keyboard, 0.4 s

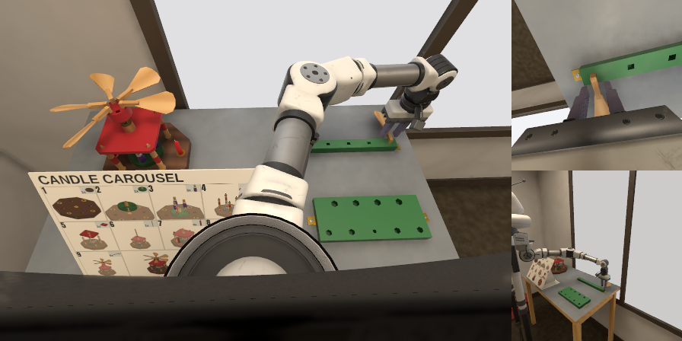R 423 609 489, 0 100 1, -100 0 -2, 30. Base. Head -2 60. Camera 656, 0 87 50, 100 0 0

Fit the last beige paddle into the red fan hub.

> f2 x30
